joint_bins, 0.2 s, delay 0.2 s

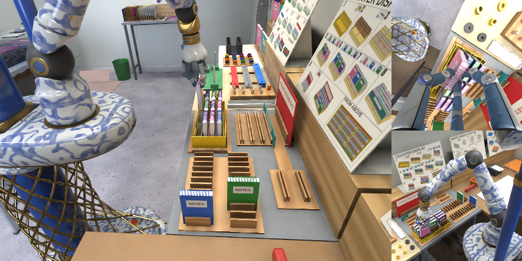R joints 2 33 44 113 -37 43 66, 435 240 153, 10 2 -99, 99 -3 10, 19, tips 0 -15 148, 15 11 148, -15 11 148. Torso joints 575. Base. Camera 498 -624 507, -9 83 -55, 100 6 -6

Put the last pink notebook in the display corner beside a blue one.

122 132 123 127 123 126 133 8 128 128 128 128 128 128 128 128 128 128 128 128 128
